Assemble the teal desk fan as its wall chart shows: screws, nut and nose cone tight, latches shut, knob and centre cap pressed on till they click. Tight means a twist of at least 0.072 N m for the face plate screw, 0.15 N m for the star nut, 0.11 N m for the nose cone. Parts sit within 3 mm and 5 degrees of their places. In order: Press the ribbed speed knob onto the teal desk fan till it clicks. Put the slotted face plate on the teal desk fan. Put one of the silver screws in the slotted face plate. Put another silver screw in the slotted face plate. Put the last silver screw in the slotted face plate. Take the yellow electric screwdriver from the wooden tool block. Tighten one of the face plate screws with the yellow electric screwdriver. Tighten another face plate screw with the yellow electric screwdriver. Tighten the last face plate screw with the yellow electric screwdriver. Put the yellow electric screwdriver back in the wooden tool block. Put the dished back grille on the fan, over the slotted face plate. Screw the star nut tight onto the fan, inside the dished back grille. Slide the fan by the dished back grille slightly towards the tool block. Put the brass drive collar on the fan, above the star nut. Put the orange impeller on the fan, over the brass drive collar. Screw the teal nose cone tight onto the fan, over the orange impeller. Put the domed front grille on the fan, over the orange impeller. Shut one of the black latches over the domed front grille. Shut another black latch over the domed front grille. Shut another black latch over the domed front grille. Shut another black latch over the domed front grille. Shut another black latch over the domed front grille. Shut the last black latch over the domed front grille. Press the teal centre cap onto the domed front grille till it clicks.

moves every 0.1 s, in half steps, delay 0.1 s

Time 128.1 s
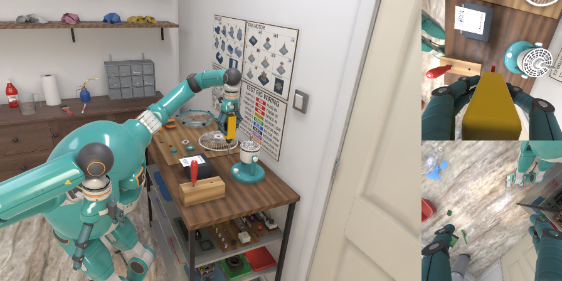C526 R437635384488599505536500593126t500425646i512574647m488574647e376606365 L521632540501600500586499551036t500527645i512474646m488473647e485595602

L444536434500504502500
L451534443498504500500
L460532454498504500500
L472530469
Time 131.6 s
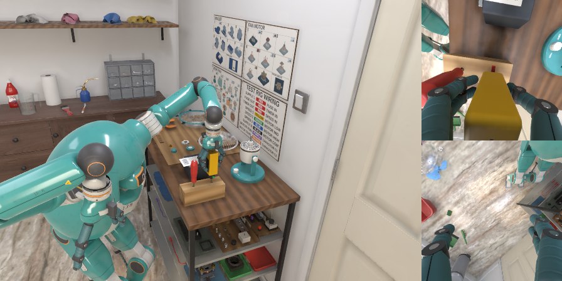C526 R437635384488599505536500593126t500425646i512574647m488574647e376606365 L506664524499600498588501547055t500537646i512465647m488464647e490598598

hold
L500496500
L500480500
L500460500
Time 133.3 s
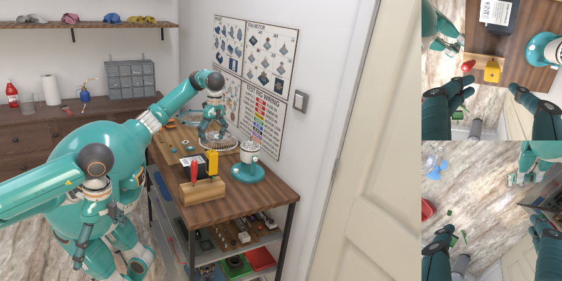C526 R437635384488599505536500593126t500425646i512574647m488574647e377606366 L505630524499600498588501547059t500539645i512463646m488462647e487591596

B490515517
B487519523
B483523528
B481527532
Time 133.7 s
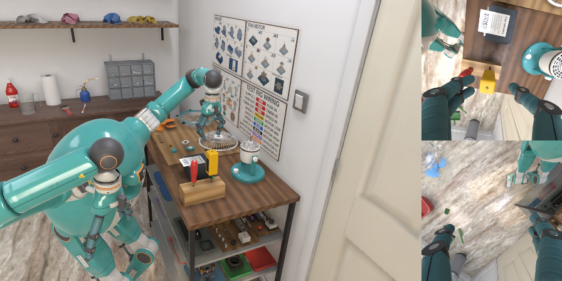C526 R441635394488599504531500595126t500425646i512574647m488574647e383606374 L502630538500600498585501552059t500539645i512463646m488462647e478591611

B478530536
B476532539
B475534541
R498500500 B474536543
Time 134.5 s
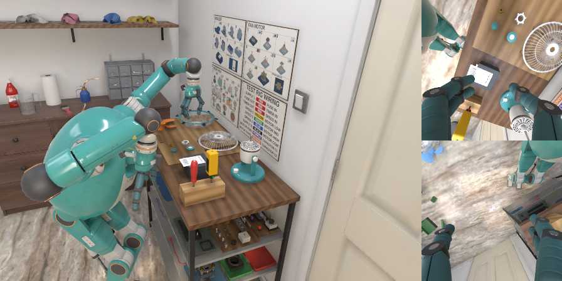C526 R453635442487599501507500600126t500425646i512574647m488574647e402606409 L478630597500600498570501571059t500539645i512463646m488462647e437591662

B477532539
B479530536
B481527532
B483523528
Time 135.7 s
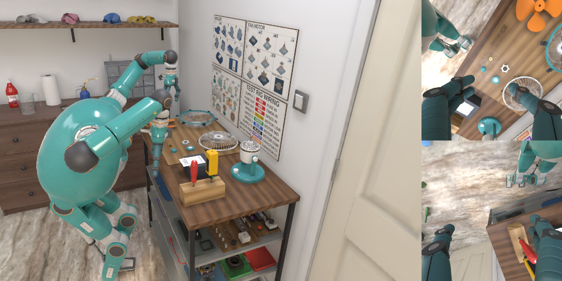C526 R455635480487599499488500599126t500425646i512574647m488574647e411606437 L450630637500600498556501583059t500539645i512463646m488462647e400591692

B500518517
B500522521
B500525524
B500528527
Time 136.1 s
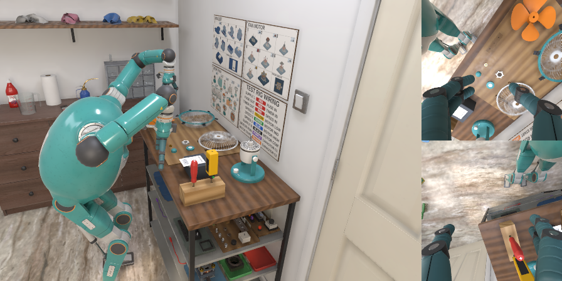C526 R459635494487599498482500598126t500425646i512574647m488574647e418606449 L445630650500600498551501586059t500539645i512463646m488462647e391591703

B500530530
B500533533
B500535534
B500537536
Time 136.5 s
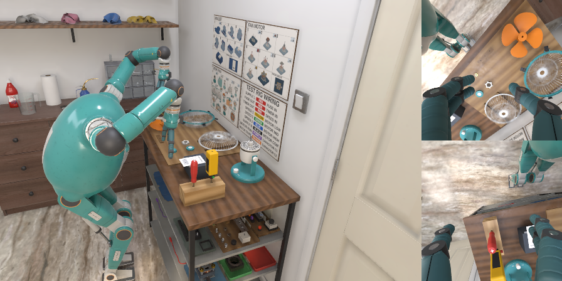C526 R463635516487599497473500596126t500425646i512574647m488574647e426606468 L435630670501600498543501590059t500539645i512463646m488462647e376591719

B500539537
B499539537
B499538538
B499537537
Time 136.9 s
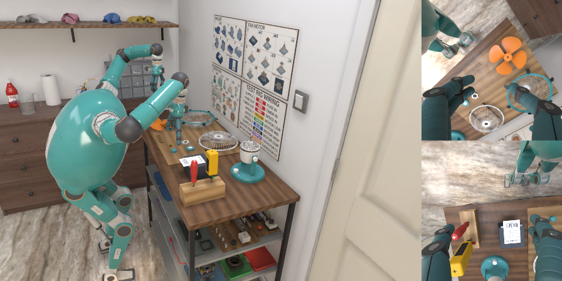C526 R465635544488599495463500593126t500425646i512574647m488574647e434606492 L420630694501600498533501595059t500539645i512463646m488462647e356591736

B500537536
B500536535
B500534533
B500532531
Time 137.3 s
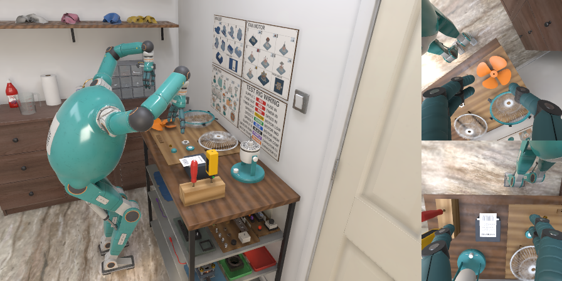C526 R464635571488599494453500588126t500425646i512574647m488574647e439606516 L403630715501600498522501597059t500539645i512463646m488462647e336591749

B500529528
B500525525
B500522522
B500519518
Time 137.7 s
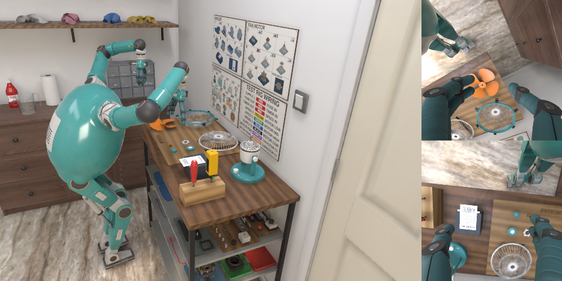C526 R462635591489599493446500584126t500425646i512574647m488574647e441606533 L389630729501600498514501599059t500539645i512463646m488462647e320591758

B500515514
B500511510
B500506506
hold
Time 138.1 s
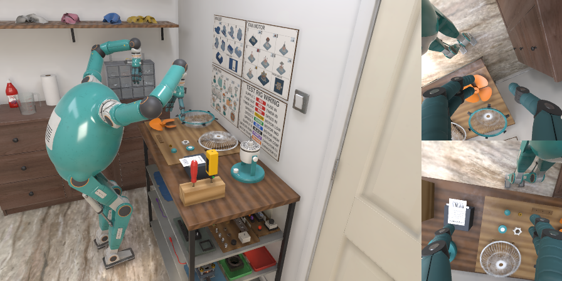C526 R460635601489599493443500582126t500425646i512574647m488574647e441606540 L382630736501600498510501599059t500539645i512463646m488462647e313591761

hold
hold
hold
hold
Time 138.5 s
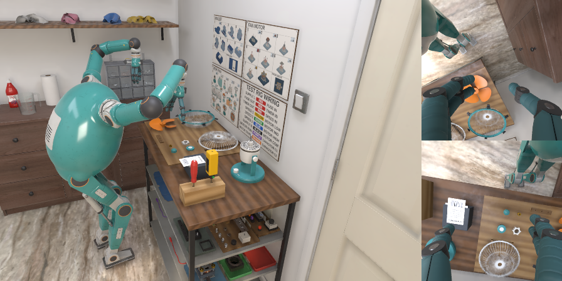C526 R460635600489599493443500582126t500425646i512574647m488574647e442606540 L382630736501600499510501599059t500539645i512463646m488462647e313591761

hold
hold
R504502502503500500500
R508502503504502499500
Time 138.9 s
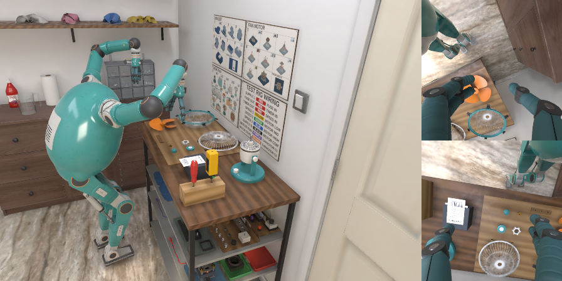C526 R460635601489599493443500582126t500425646i512574647m488574647e442607540 L382630736501600499510501599059t500539645i512463646m488462647e313591761

R512504505504502499500
R515504505506502500500e508514501
R518504508507502499500e514520504
R520506514509502498500e516520507
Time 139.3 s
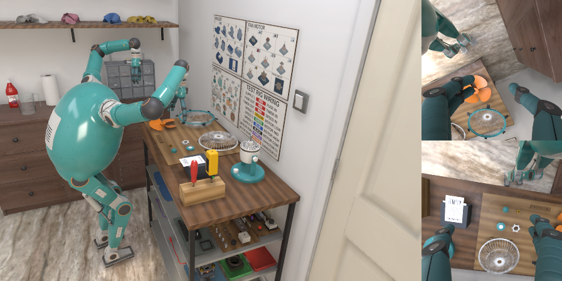C526 R463636602489599497444496583126t500425646i512574647m488574647e444610540 L382630736501600499510501599059t500539645i512463646m488462647e313591761

R523506517509502498500e518520508
R524506522510500499500e522522513
R526506528509500498500e526524518
R527506535509498498500e528520523
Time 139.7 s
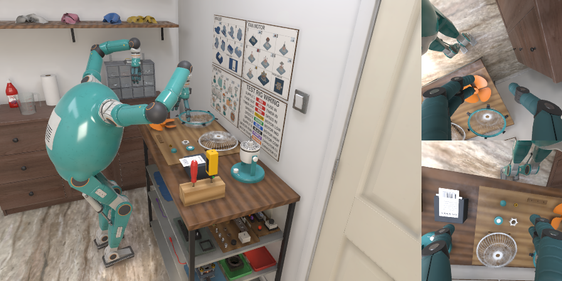C526 R468638606490599504445491583126t500425646i512574647m488574647e448614543 L382630736501600499510501599059t500539645i512463646m488462647e313591761

R525504539507498496500e526516525
R523502546506496495500e527508532
R522498550506496495500e528506536
R521494553505494493500e528504539
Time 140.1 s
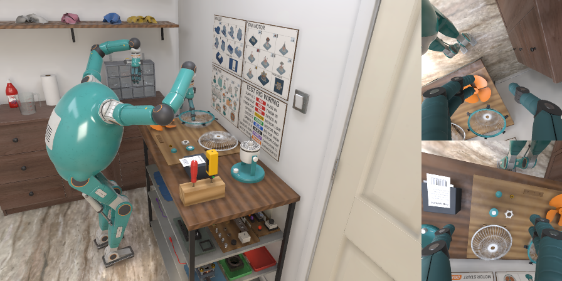C526 R473638615493599509442489581126t500425646i512574647m488574647e455617550 L382630736501600499510501599059t500539645i512463646m488462647e313591761

R518492555503494492500e526496543
R515488558502494490500e526490549
R513484558501494489500e521482546
R511482556500494487500e516478544
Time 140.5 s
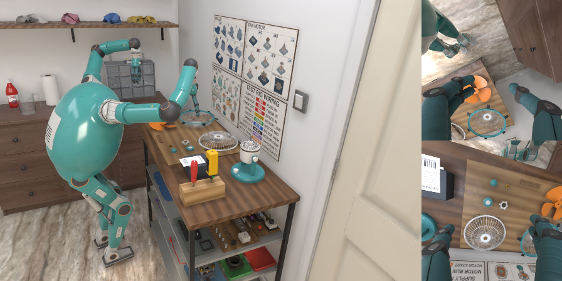C526 R477636627499599511438491578126t500425646i512574647m488574647e460615560 L382630736501600499510501599059t500539645i512463646m488462647e313590761

R509480553500494487500e512474542
R505478549498494486500e510472542
R504476544498494486500e507472539
R503476540497496487500e504472536
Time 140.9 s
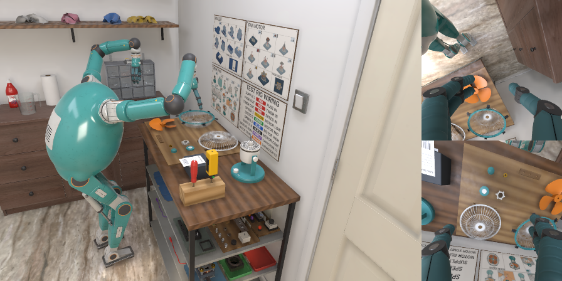C526 R479632638508599509434498575126t500425646i512574647m488574647e463609570 L382630736501600499510501599059t500539645i512463646m488462647e313590761

R500476534497496487500e502472533
R501480528498498489500e498472525
R501482523499498490500e497478518
R500486516499498493500e497482515
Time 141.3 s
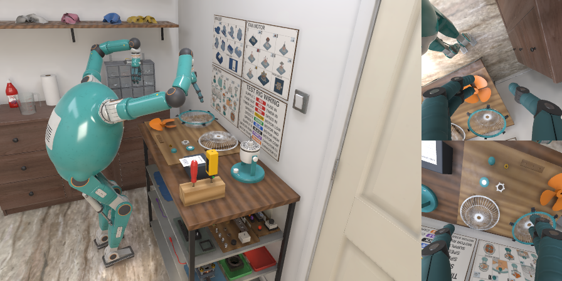C526 R480627645516598507433506574126t500425646i512574647m488574647e463603576 L382630736501600499510501599059t500539645i512463646m488462647e313591761

R499490511498498494500
R500494506
hold
hold
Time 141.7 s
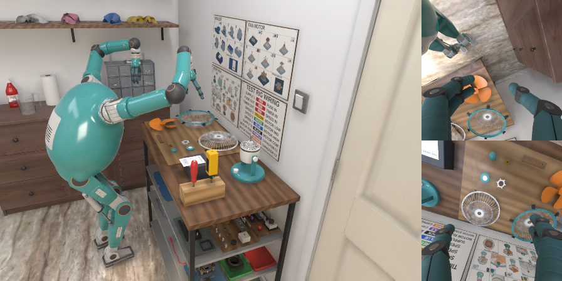C526 R480625647520598506432509573126t500425646i512574647m488574647e463602577 L382630736501600499510501599059t500539645i512463646m488462647e313591761

R508508519t500505500i500495500m500495500e501496510 L525506502502496499500t500495500i500505500m500505500
R518520540t500512500i500488500m500488500e502492524 L555514506502490499500t500488500i500512500m500512500
R524536556e508500540 L580530508502480496500t500495500i500504500m500504500
R528548563t500510499i500489499m500489499e512512545 L594544509503472495500t500492499i500506499m500507499
